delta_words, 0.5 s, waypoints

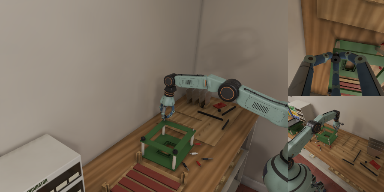R 150 768 1294, -10 99 -1, 57 5 -82, 21, tips 0 -19 146, 16 9 146, -17 9 146. Base. Camera 1739, 1 44 90, 100 -2 0

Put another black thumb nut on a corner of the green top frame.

R right 1 down 6 away 1 tipaway 0 close 15t500510496i488493494m514492493 B500500500
